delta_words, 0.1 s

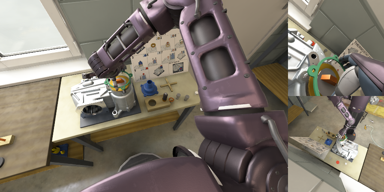R -122 409 367, 10 99 3, -3 -3 100, 81, tips 13 -19 98, 18 98 100, 4 97 101, -11 94 100, -24 89 85. Base. Head -20 57. Camera 1347, 0 84 55, 100 0 0

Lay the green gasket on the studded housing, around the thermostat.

R down 6 near 1 tipaway 1 tipright 2t498504501i499491503m501494501r501497501 B500500500
